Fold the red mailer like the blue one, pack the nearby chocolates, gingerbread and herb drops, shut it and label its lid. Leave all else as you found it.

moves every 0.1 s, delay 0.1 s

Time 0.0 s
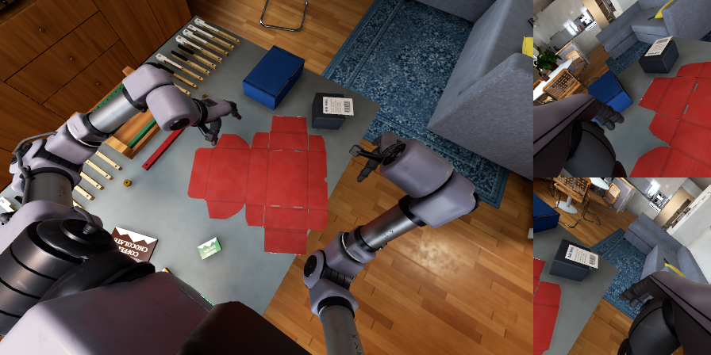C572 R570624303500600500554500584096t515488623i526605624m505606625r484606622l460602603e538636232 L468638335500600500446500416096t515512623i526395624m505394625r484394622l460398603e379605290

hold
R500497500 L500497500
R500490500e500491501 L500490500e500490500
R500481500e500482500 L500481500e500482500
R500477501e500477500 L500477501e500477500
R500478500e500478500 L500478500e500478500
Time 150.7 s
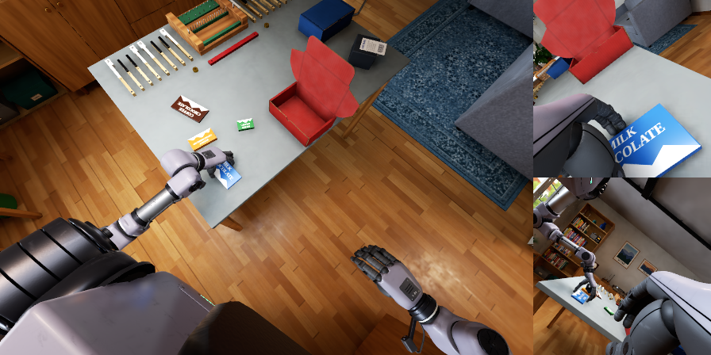C572 R566651238456577547447436556027t515526625i522567625m505567625r487568621l467569609e599593132 L455688320500600500427500432077t515498625i525407626m505405625r489460562l473462556e389637239

Lt500493500i500502500m500504500r500500497l500500498
Lt500493500i500503500m500504500l500499498
Li500504500r500499497l500499498
L500498500t501493500m500504500l500499498
L499480500t501492500i500504500
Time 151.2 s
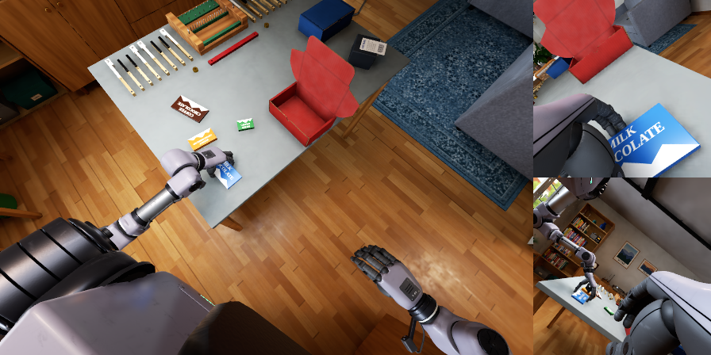C572 R566651238456577547447436556027t515526625i522567625m505567625r487568621l467569609e599593132 L455688320500600500427500432072t515496625i524409626m505409625r488459558l473462553e389637239

L499460500r500499499l500499499
L499451501t500492500i500505500m500504500
L499456501
L500464500
L501474501
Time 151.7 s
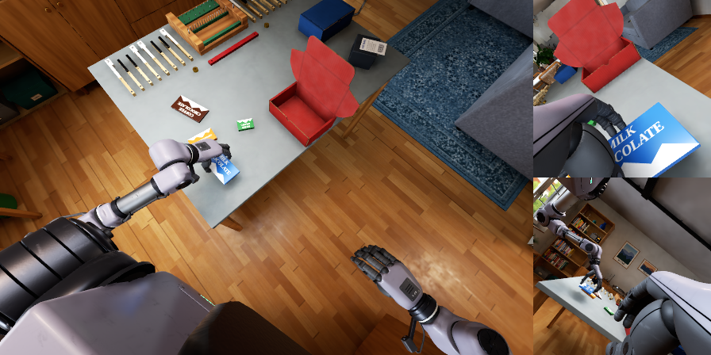C572 R566651238456577547447436556027t515526625i522567625m505567625r487568621l467569609e599593133 L455668320500600500427500432071t515496625i524410625m505409625r488458556l472461551e373621253

L505485504501499500500
L510493507502497500500
L518498512504494500500
L525500516505492501500
L530500519506491501500
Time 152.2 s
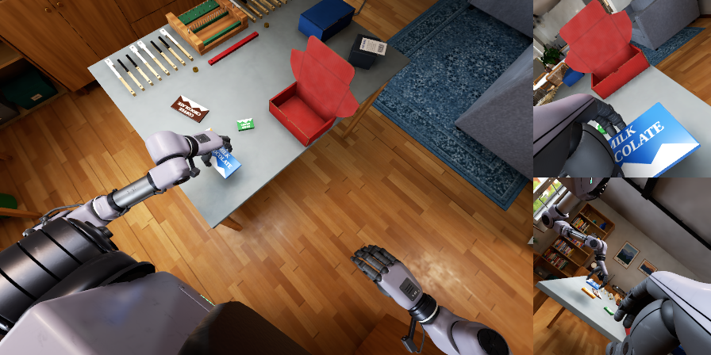C572 R566651238456577547447436556027t515526625i522567625m505567625r487568621l467569609e599593132 L460663325500600504431503427071t515496625i524410625m505409625r488458556l472461551e391638249

L531500521505491502500
L539500529505492502500
L552500538504493501500
L562499544501496500500
L563499547498498500500
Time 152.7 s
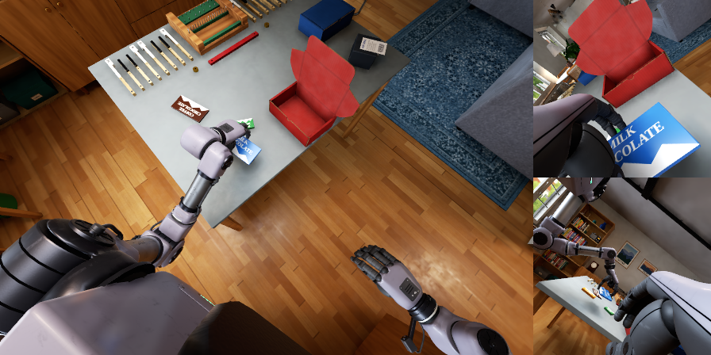C572 R566651238456577547447436556027t515526625i522567625m505567625r487568621l467569609e598593132 L480663340498599511442507419071t515496625i524410625m505409625r488458556l472461551e441652252

L561499548497500499500
L558499545496501499500
L555499542496504499500
L553499540497509499500
L549500539497515499500
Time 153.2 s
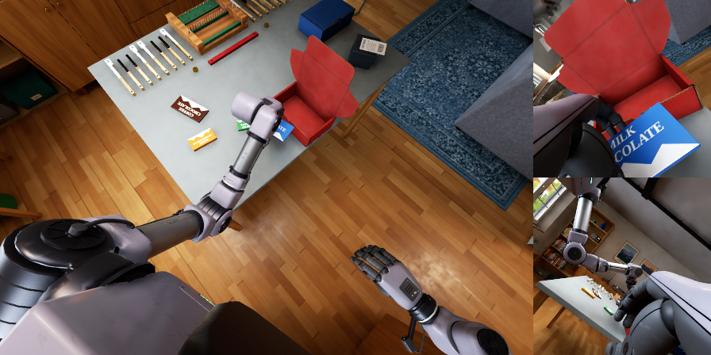C572 R566651238456577547447436556027t515526625i522567625m505567625r487568621l467569609e599593132 L510663362499600503440502420071t515496625i524410625m505409625r488458556l472461551e467640275

L544500536497519499500
L528499524498514499500
L512499510500506499500
L501502501
hold
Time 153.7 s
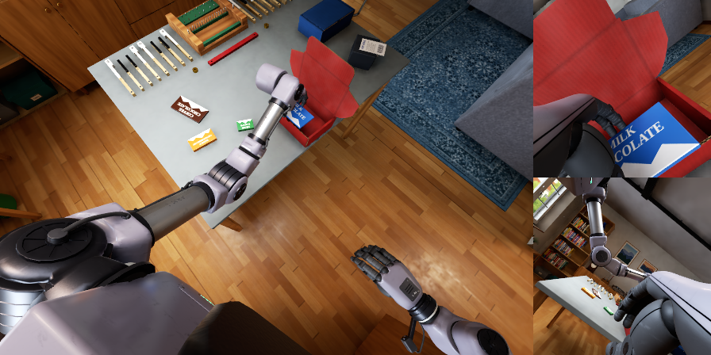C572 R566651238456577547447436556027t515526625i522567625m505567625r487568621l467569609e599593132 L525663374500600499424499435071t515496625i524410625m505409625r488458556l472461551e474629288

B501500500
B508497500
B518492499
B527487499
B525488499
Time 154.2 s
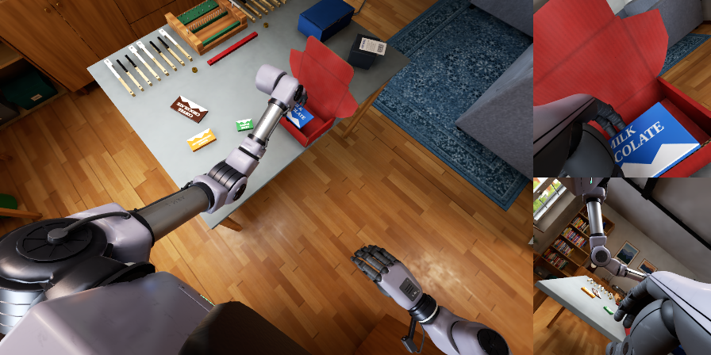C572 R565651237456577547448436556027t515526625i522567625m505567625r487568621l467569609e599593133 L525663374500600500424500434071t515496625i524410625m505409625r488458556l472461551e474629288

Lt502491500r500499499l500499499 B514493500
hold
hold
hold
hold
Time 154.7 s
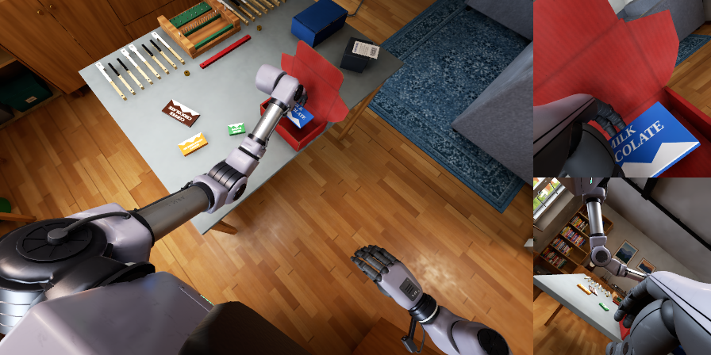C572 R566651238456577547447436556027t515526625i522567625m505567625r487568621l467569609e599593132 L525663374500600500424500434071t516496625i524409625m505409625r488457555l472460551e473629288

hold
Lt499492500
hold
hold
L504511503
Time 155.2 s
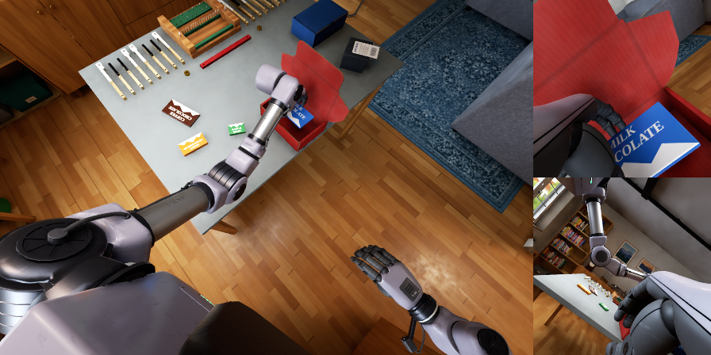C572 R566651238456577547447436556027t515526625i522567625m505567625r487568621l467569609e599593132 L525663374500600500424500434071t515496624i524410625m505409625r488457555l472460551e473629288

L507523506
L506535505
L502539502
L500539499
L500534499
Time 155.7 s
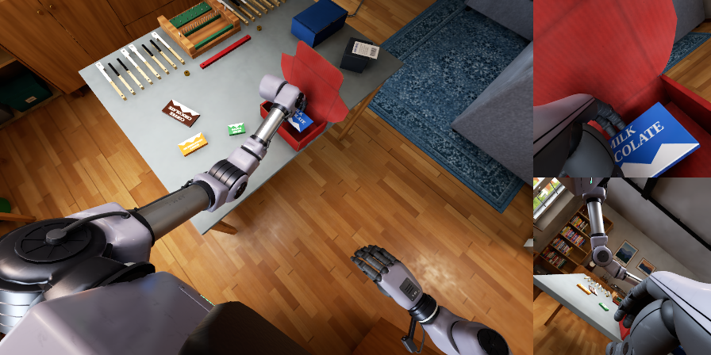C572 R566651238456577547447436556027t515526625i522567625m505567625r487568621l467569609e599593132 L527678376500600499424500435071t514496624i524410625m505409625r488457555l472460551e474629289

L500524500
L499515501t501494500i500503500m500503500
Lt500498500i500501500m500501500
L500502500t500501500i500499500m500499500
hold
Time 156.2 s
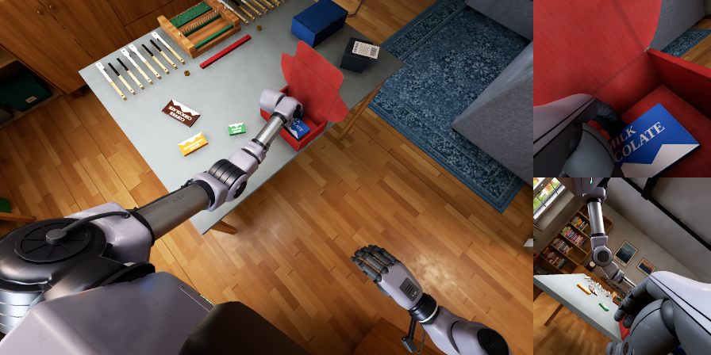C572 R566651238456577547447436556027t515526625i522567625m505567625r487568621l467569609e599593132 L527687376500600500424500435072t515497624i525409625m505409625r488457555l472460551e474628289

Li500499500m500498500
Lt500501500i500499500
Lt500503500i500497500m500496500
Lt500505500i500496500m500494500
Lt500503500m500493500
Li500498500
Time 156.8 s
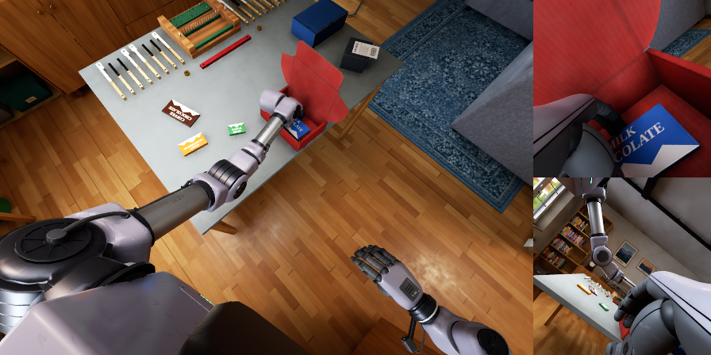C572 R566651238456577547447436556027t515526625i522567625m505567625r487568621l467569609e599593132 L527687376500600500425500434083t514502624i525405625m505404625r488457555l472460551e474628289

Lm500496500
L500500500
Lm500499501
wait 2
L500481500m500501500
L500461500
L500452501m500502500r500501503l500501503
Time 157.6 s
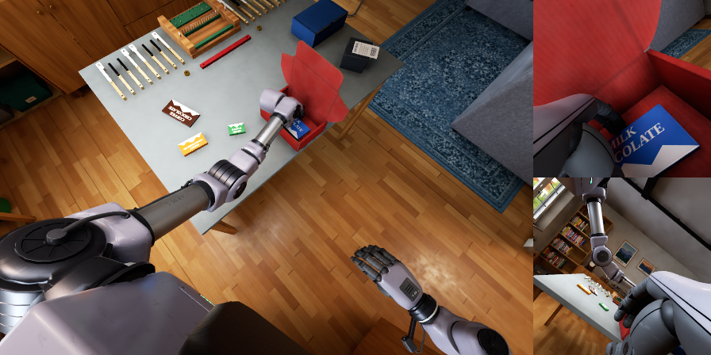C572 R566651238456577547447436556027t515526625i522567625m505567625r487568621l467569609e599593132 L527685376500600500424500434084t514502624i525404625m505401625r488457555l472460551e474629289

L498458499t501502500i500498500m500501500r500501505l500501504
L488464490t501505500i500496500m500497500r500501505l500501504
L476469482499499500500r500501506l500501505
L464484484499498500500t500503500r500501505
L456495494498497500500r500501504l500501504
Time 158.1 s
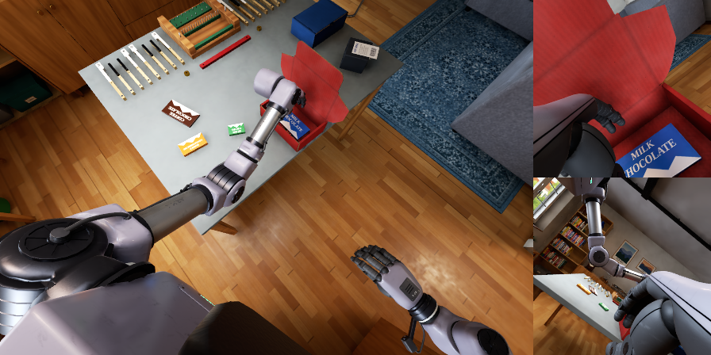C572 R566651238456577547447436556027t515526625i522567625m505567625r487568621l467569609e599593132 L520663371500600500425500434092t515507624i525400625m505400625r489459563l473461557e469634285

L446502507498495500500
L438503514498493499500
L434504515498493499500
L434503512498493500500r500500501
L431503511499493500500
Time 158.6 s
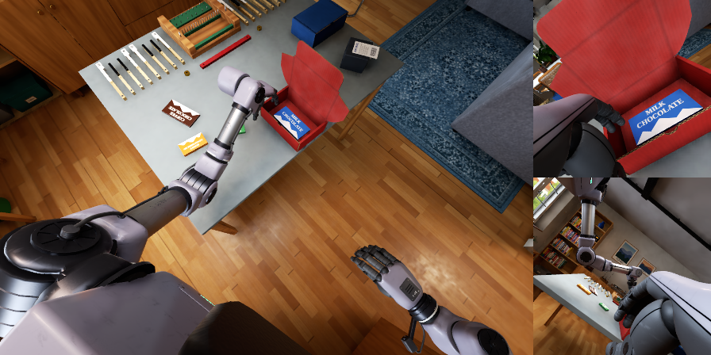C572 R566651238456577547447436556027t515526625i522567625m505567625r487568621l467569609e599593132 L491663375502600497432499427093t515507624i525400625m505399625r489460565l473462560e442639288

L430503510499493500500
L428503510500494500500
L429503510500494500500
L428503510500494500500
L427503510501494500500
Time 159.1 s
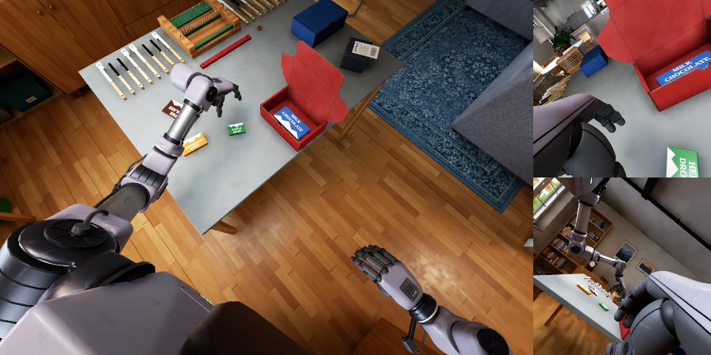C572 R566651238456577547447436556027t515526625i522567625m505567625r487568621l467569609e599593132 L454665379502600497441498419093t515507624i525400625m505399625r489460566l473462560e405631288

L432503510501495501500
L434503510501496501500
L439502509501497501500
L439502508501497501500
L444502508501497501500
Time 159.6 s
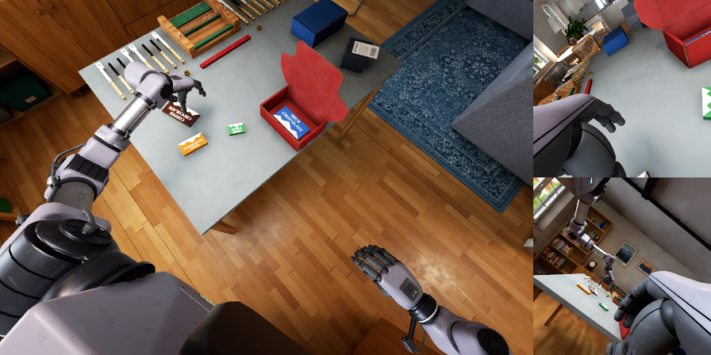C572 R566651238456577547447436556027t515526625i522567625m505567625r487568621l467569609e599593132 L420666384501600498447499415093t515507624i525400625m505399625r489460566l473462560e381612287

L450502507502497501500
L470501504
L488501501
hold
hold
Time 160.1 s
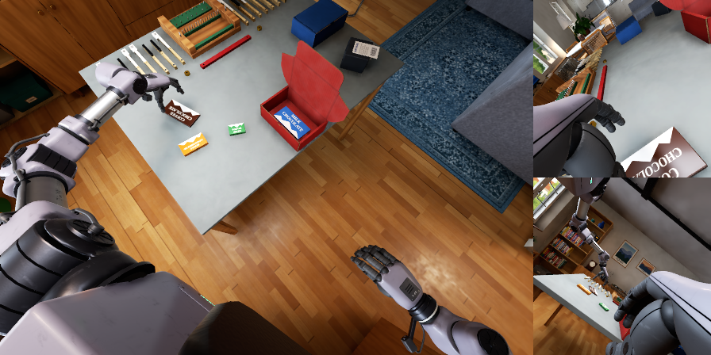C572 R566651238456577547447436556027t515526625i522567625m505567625r487568621l467569609e599593132 L403667386500600500450500413093t515507624i525400625m505399625r489460566l473462560e376605287

L500500500
hold
hold
L500500499
hold
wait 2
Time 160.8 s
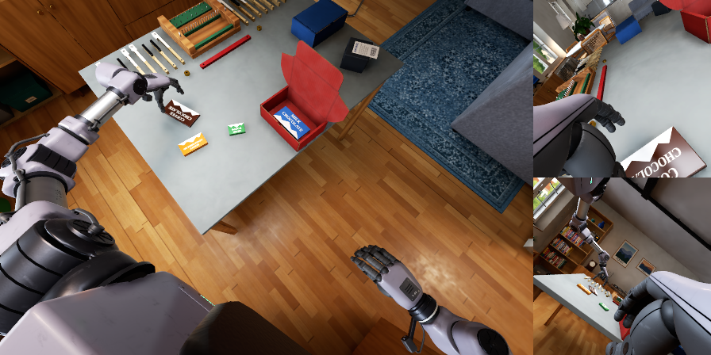C572 R566651238456577547447436556027t515526625i522567625m505567625r487568621l467569609e599593132 L403667386500600500450500413093t515507624i525400625m505399625r489460566l473462560e376604287

L500516502
L500531503500501500500
L502537502
L501531502
L500526501500500500500
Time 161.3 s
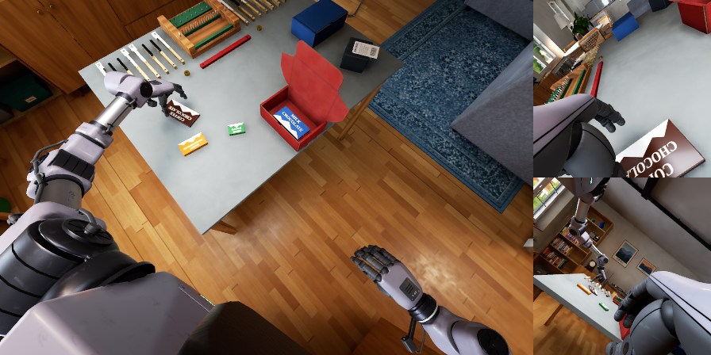C572 R566651238456577547447436556027t515526625i522567625m505567625r487568621l467569609e599593132 L404678387500600500449500414093t515507624i525400625m505399625r489460566l473462560e384615288

L500522500t500498500i500503500m500502500
L500519500t500495500i500505500m500505500
L500514500t500495501i500502501m500503500r500500499l500500499
L500508500t500499500i500501500r500501500l500501500
Lt500499500i500501500m500501500
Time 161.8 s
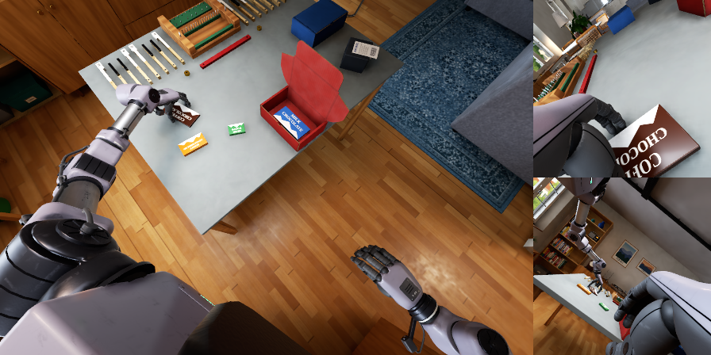C572 R566651238456577547447436556027t515526625i522567625m505567625r487568621l467569609e599593132 L404688387500600500449500414084t515503625i525403626m505404625r489460566l473462559e390620289

Lt500495500i500503500m500502500r500500499l500500499
Lt500491501i500504501m500504501r500500497l500500497
Lt500491501i500505501m500505501
Li500504500r500500497l500500497
Lr500500497
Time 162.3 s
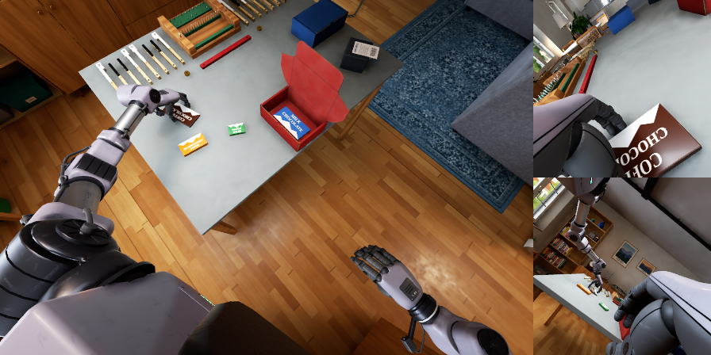C572 R566651238456577547447436556027t515526625i522567625m505567625r487568621l467569609e599593132 L404687387500600500449500414076t515498625i525409626m505406625r489460563l473463557e390620288

Lt500495500m500504500r500500497l500500498
Lt500494500i500502500r500500497l500500498
hold
Lt500496500
L500502499t500499500i500501500m500501500r500500501
L500501499t500503499i500498499m500502500r500500507l500500506
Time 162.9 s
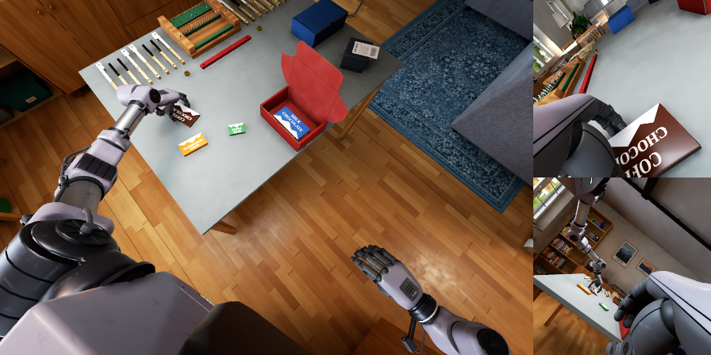C572 R566651238456577547447436556027t515526625i522567625m505567625r487568621l467569609e599593132 L404687387500600500449500414074t515497625i524409626m505407625r489460559l473463554e390620289

L500500498m500505500
Li500498500
Lt500499500i500501500m500501500
Lt500493500i500505500m500501500
Lt500489501i499507500m500503500r500500497l500500497
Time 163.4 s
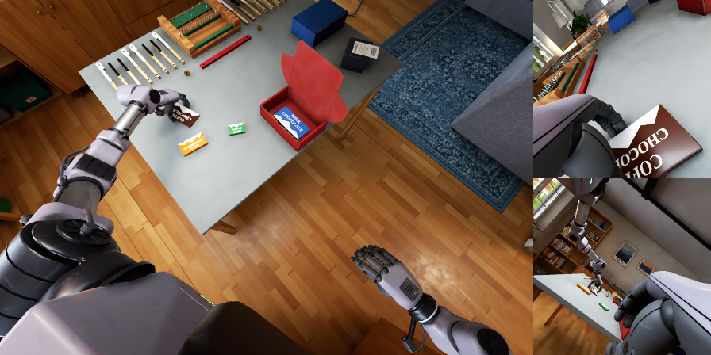C572 R566651238456577547447436556027t515526625i522567625m505567625r487568621l467569609e599593132 L404687387500600500449500414074t515498624i524409625m505410625r489460566l473463559e389619288

Lm500504500
Lt501490500i500506500m500506500r500500497
Lr500500497l500500498
Ll500500498
Lr500500497l500500498
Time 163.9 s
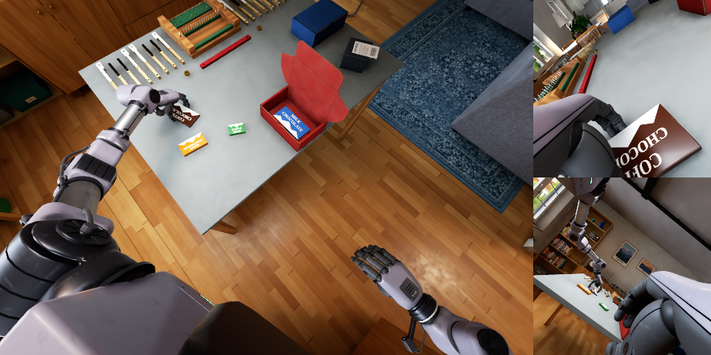C572 R566651238456577547447436556027t515526625i522567625m505567625r487568621l467569609e599593132 L404687387500600500449500414071t515497624i524411625m505411625r489460561l473463555e389619288

L500498500r500499497l500499498
L500485500
L500471501r500499498l500499498
L500465501
L505469500
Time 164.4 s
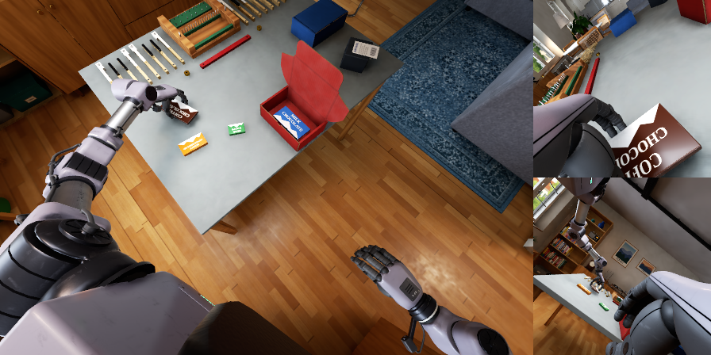C572 R566651238456577547447436556027t515526625i522567625m505567625r487568621l467569609e599593132 L404678387500600500449500414071t515497624i524411625m505411625r488459557l473461552e384615287

L522474497499501499500r500499499l500499499
L540479495498502499500
L559482494498503499500
L569483493498504499500
L571484492498505499500
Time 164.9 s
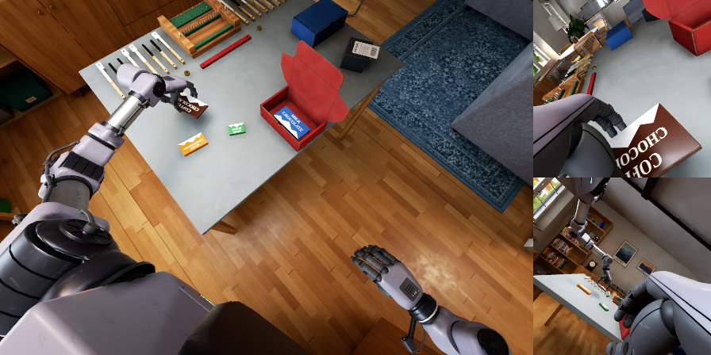C572 R566651238456577547447436556027t515526625i522567625m505567625r487568621l467569609e599593132 L426667385501600498446499416071t515497624i524411625m505411625r488458556l472460552e388618288

L569484492499505499500
L570485492499505499500
L572487492499505499500
L574491492499506499500
L572495491500506499500
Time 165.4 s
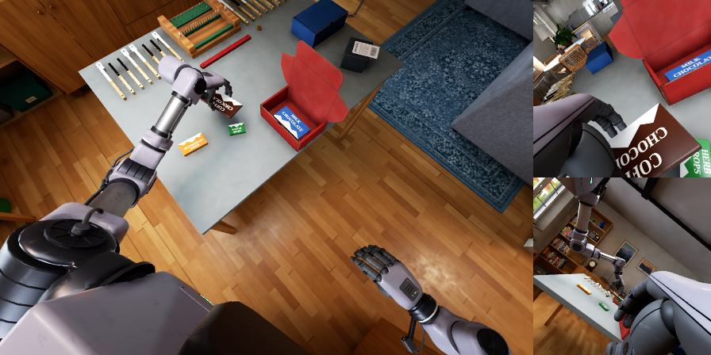C572 R566651238456577547447436556027t515526625i522567625m505567625r487568621l467569609e599593132 L462660381502600496439498421071t515497624i524411625m505411625r488458556l472460552e417633292

L572497491500506500500
L571498491500506500500
L569499492501506500500
L565500492501506501500
L562502492502506501500
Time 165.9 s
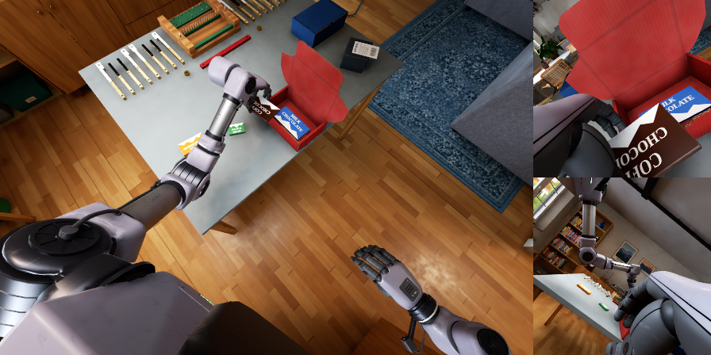C572 R566651238456577547447436556027t515526625i522567625m505567625r487568621l467569609e599593132 L498660377502600496431498428071t515497624i524411625m505411625r488458556l472460552e452635291

L561504492502506501500
L555507492502505500500
L550508493503504500500
L532506496502503500500
L512502499
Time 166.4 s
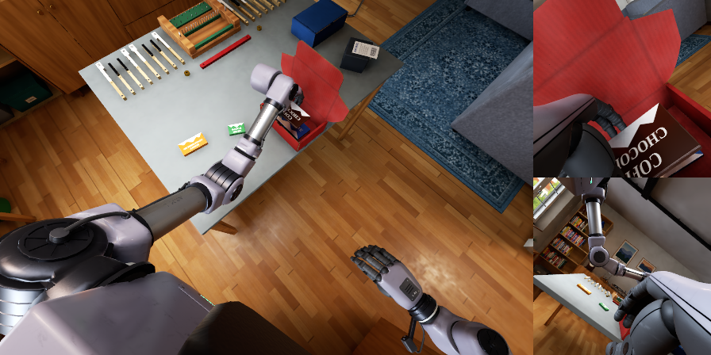C572 R566651238456577547447436556027t515526625i522567625m505567625r487568621l467569609e598593133 L524663374500600499425500434071t515497624i524411625m505411625r488458556l472460552e473630288

Lt499490501r500499499l500499499
hold
hold
hold
L504510504
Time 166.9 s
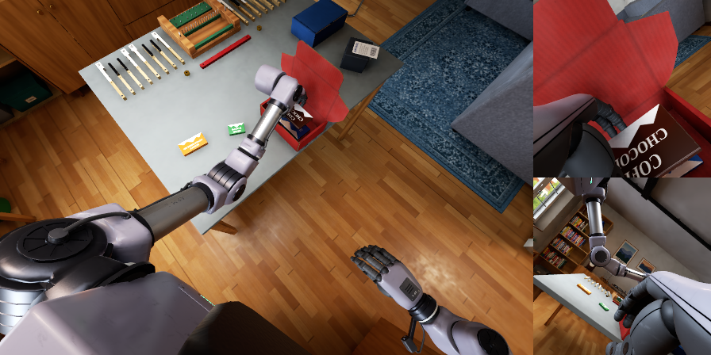C572 R566651238456577547447436556027t515526625i522567625m505567625r487568621l467569609e599593132 L525663374500600500425500434071t514497625i524411625m505411625r488457556l472460551e473630288

L508521506t502490500
L507531505
L503534502
L500536500
L500530500
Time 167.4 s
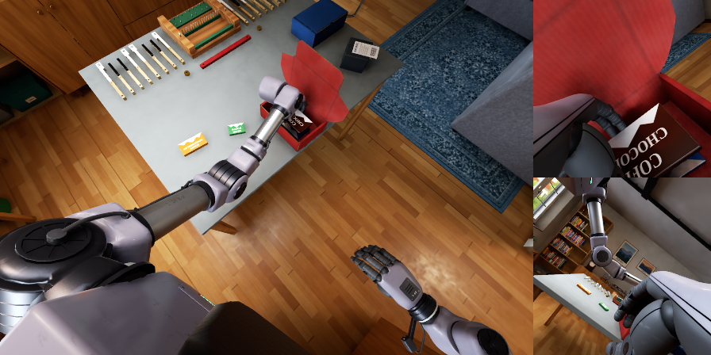C572 R566651238456577547447436556027t515526625i522567625m505567625r487568621l467569609e599593132 L527678376500600499425500434071t515497624i524411625m505411625r488457556l472460551e474629289

L500522500
L500513500t500492501i500503501m500504500
L499506500t500497500i500501500m500501500
Lt500501500i500500499m500499500
Li500499500
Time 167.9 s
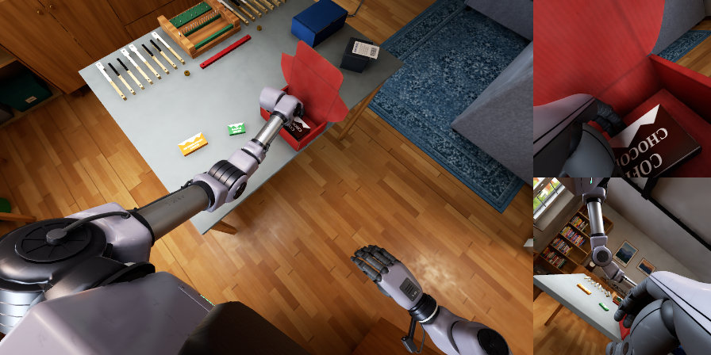C572 R566651238456577547447436556027t515526625i522567625m505567625r487568621l467569609e599593132 L527685376501600500425500434073t515498624i524410625m505410625r488457556l472460551e474629289

Lt500501500i500499500m500499500
Lt500501500i500499500m500499500
Lt500503500i500497500m500497500
Lt500504500i501494500m500495500r500501503l500501502
Li500496500r500502506l501502505
Lt500501500r500503507l501503506
Lr500502506l500502505
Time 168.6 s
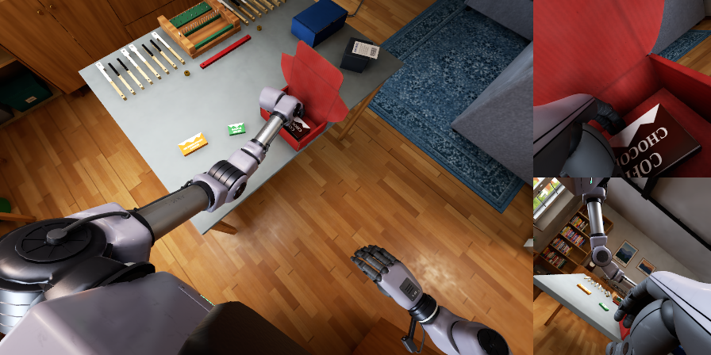C572 R566651238456577547447436556027t515526625i522567625m505567625r487568621l467569609e599593132 L527685376501600500425500434083t515503624i525404625m505405625r488459560l473461554e474629289

Lr500501504l500500504
Lr500500503
hold
Ll500500501
L501497500
L501480500
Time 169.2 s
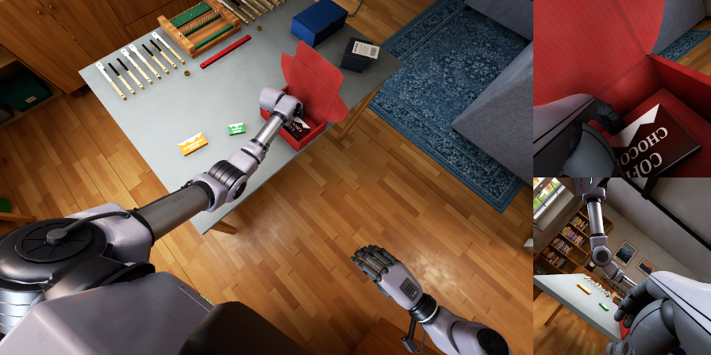C572 R566651238456577547447436556027t515526625i522567625m505567625r487568621l467569609e599593132 L527685376500600500425500434083t515503624i525404625m505404625r489460566l473462559e474629289

L500462500
L498454499
L493459496t500498500i500504500m500502500
L482469487500499501500t500495500i499507500m500505500
L469479480499495501500t500495500i499507500m500505500
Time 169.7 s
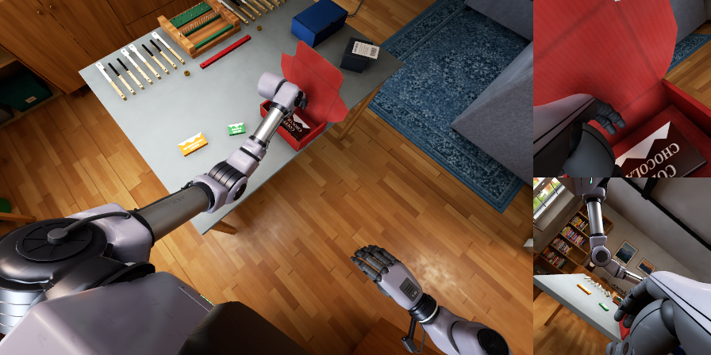C572 R566651238456577547447436556027t515526625i522567625m505567625r487568621l467569609e598593132 L525666375501600500425500434080t515501624i525407625m505405625r489460566l473462560e472631287

L454492483497483502500t500495500i499505500m500505500
L444501493495471503500t500495500m500505500
L437505499494463503500t500498500i500503500m500501500
L436506501496460503500t500493501i500504501m500503500r500500498l500500498
L435506499499460503500t500498500i500500501m500502500r500500501l500501500
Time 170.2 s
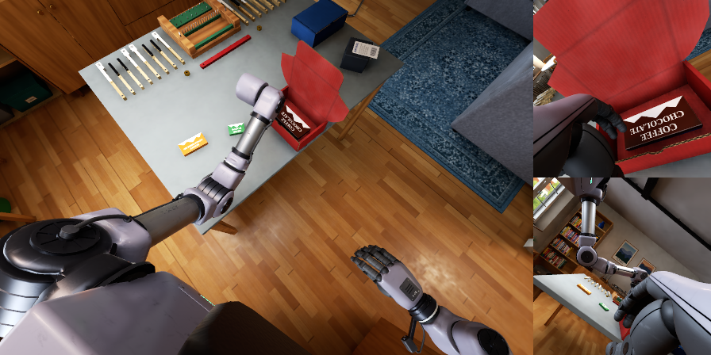C572 R566651238456577547447436556027t515526625i522567625m505567625r487568621l467569609e599593132 L499664368499600494459494409066t515495624i524414625m505412625r489460566l473462560e459641279

L438506497502463502500t500497500i500501500r500499500
L438506496504464501500t500501500i500499500r500500501l500500501
L443505496506467500500t500501500i500499500
L463503498505479500500
L486502499
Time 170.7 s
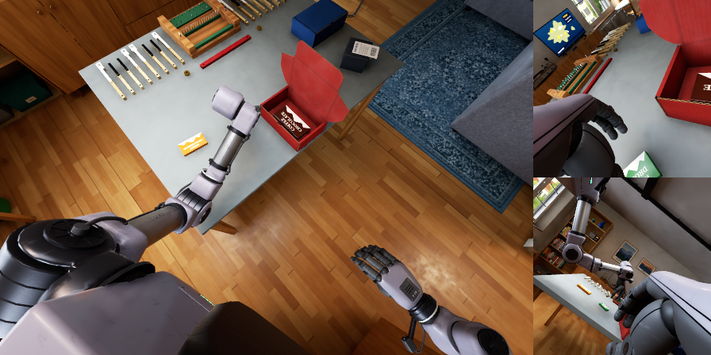C572 R566651238456577547447436556027t515526625i522567625m505567625r487568621l467569609e599593132 L469666366501600499520499402063t515492625i524414626m505414625r489460566l473462560e443647272

hold
L500501500500500501500
hold
hold
L500516501500499500500
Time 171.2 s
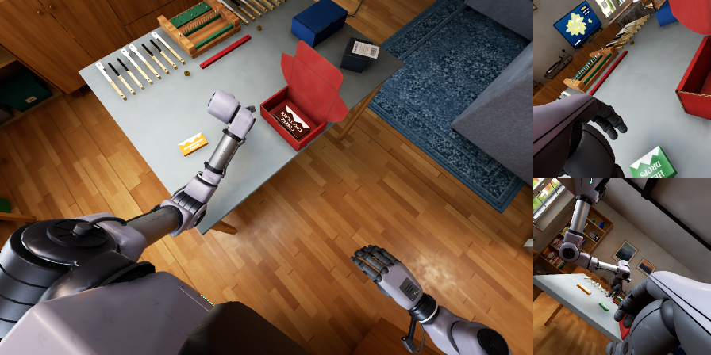C572 R566651238456577547447436556027t515526625i522567625m505567625r487568621l467569609e599593132 L467666366500600500523500403063t515492625i524414626m505414625r489460566l473462560e443647272

L499532501
L498538500
L499532500
L500526500500499500500
L500521500i500501500m500502500
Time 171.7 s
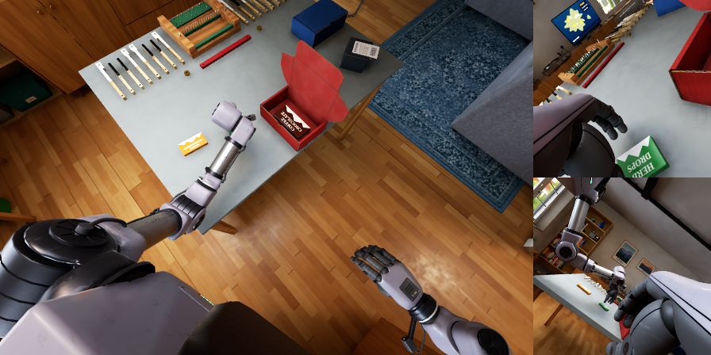C572 R566651238456577547447436556027t515526625i522567625m505567625r487568621l467569609e599593132 L467681367500600500524500403063t515492625i524414626m505414625r489460566l473462560e442648269

L500517500t500496500i500504500m500505500
L500513500
Li500503500
L500503500t500498500m500502500r500500499
Lt500493499i500503499m500504499r500500497l500500498
